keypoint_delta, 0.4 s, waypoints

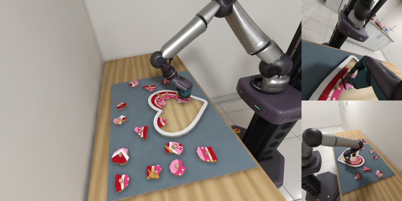R 117 516 619, 2 100 -1, 94 -3 -34, 1, tips 16 35 125, 16 58 126, 7 44 65, -10 42 58, -21 41 52. Base. Camera 561, -7 64 76, 99 11 0

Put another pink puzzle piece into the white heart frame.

R501505502503499499495499502t501510497i502490497m500500500r500500500l501499500 B500500500
